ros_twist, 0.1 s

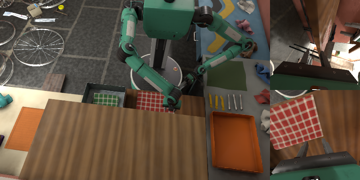R 659 92 94, 2 4 -100, 9 99 4, 50. L 433 169 1, 65 -67 -37, 26 -27 93, 37. Base. Camera 1161 -70 1277, -46 -7 -88, -13 99 -1

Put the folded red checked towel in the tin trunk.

right_twist: {linear: {x: 0.029, y: 0.039, z: -0.007}, angular: {x: -0.12, y: 0.03, z: 0.19}}
right_gripper: {position: 0.051}
left_twist: {linear: {x: 0.000, y: 0.000, z: 0.000}, angular: {x: 0.00, y: 0.00, z: 0.00}}
left_gripper: {position: 0.037}
cmd_vel: {linear: {x: 0.000, y: 0.000}, angular: {z: 0.00}}
